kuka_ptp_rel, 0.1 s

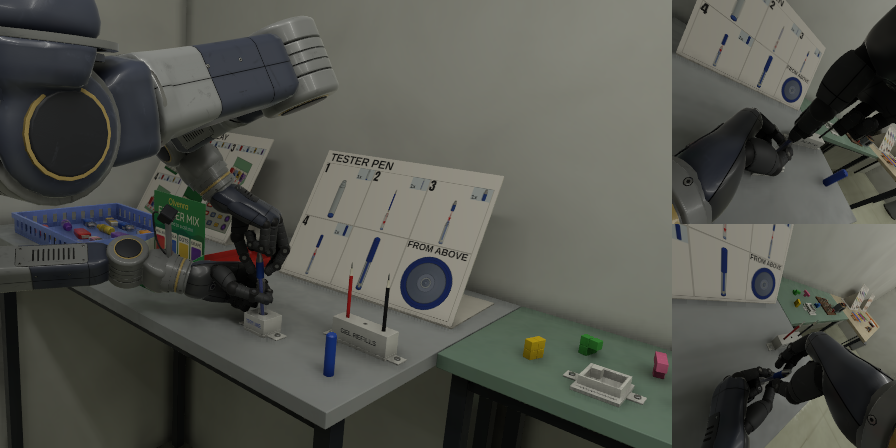R joints -9 101 -115 73 75 -97 131, 519 4 972, 6 -6 -100, 64 -77 9, 14, tips 16 32 124, 24 61 126, 6 62 125, -10 40 62, -21 39 57. L joints 61 22 -86 90 79 -24 22, 522 -11 918, 10 -96 -26, -99 -10 0, 0, tips 18 -44 121, 18 -48 122, 7 -45 62, -10 -43 55, -22 -42 51. Torso joints 590. Base. Camera -91 -660 1248, 75 63 -22, 65 -75 8

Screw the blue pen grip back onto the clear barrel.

R: PTP_REL {A1 3.80, A2 1.66, A3 -0.29, A4 5.44, A5 -3.20, A6 6.88, A7 -7.33}
L: PTP_REL {A1 -0.02, A2 0.03, A3 0.02, A4 0.02, A5 -0.04, A6 0.00, A7 0.08}
